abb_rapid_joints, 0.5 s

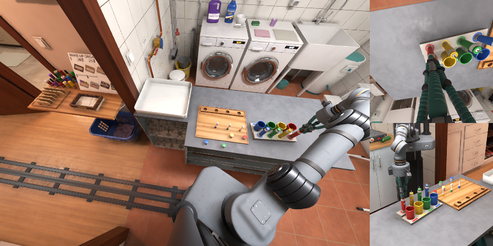R joints 20 -3 68 38 -25 87 77, 705 -204 152, 2 0 -100, -87 49 -2, 13. Torso joints 822. Base. Camera -6 207 839, 41 29 -87, 57 -82 0
MoveAbsJ [19.7,-2.8,67.9,37.6,-25.3,87.1,77.0], vmax, fine, tool0;
g_MoveTo 13.0;
Set_torso [822.4];
Set_base [0.0,0.0,0.0];

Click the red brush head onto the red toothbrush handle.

MoveAbsJ [19.7,-2.7,68.2,37.0,-25.6,87.8,76.6], vmax, fine, tool0;
g_MoveTo 23.5;
